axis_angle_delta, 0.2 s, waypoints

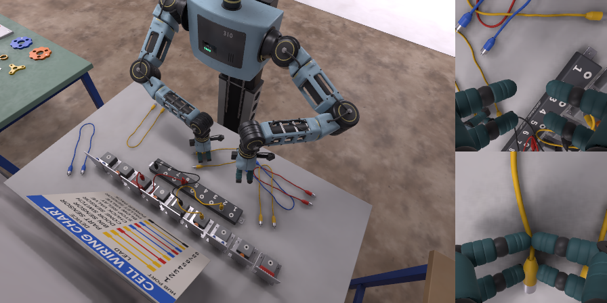R 341 71 -4, 1 0 -100, 72 70 1, 0, tips 19 -7 108, 19 8 108, -19 11 108, -19 -13 107. L 397 289 153, 0 0 -100, 87 50 0, 25, tips 19 21 109, 19 -20 109, -19 -20 109, -19 20 109. Base. Camera 807 419 930, -49 -24 -84, -52 85 6

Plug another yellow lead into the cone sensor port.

right position: -2.4 -0.3 2.4; rotation: -0.03 0.12 -0.99 6.5; gripper: 0.1; thumb: 0.0 0.9 -0.7; index: 0.0 -1.5 -1.2; middle: 0.0 -1.5 -1.1; ring: 0.0 1.4 -1.0
left position: 0.0 -0.6 0.0; gripper: 2.5; thumb: 0.0 0.0 0.0; index: 0.0 0.0 0.0; middle: 0.0 0.0 -0.1; ring: 0.0 0.0 0.0
base: 0.0 0.0 0.0
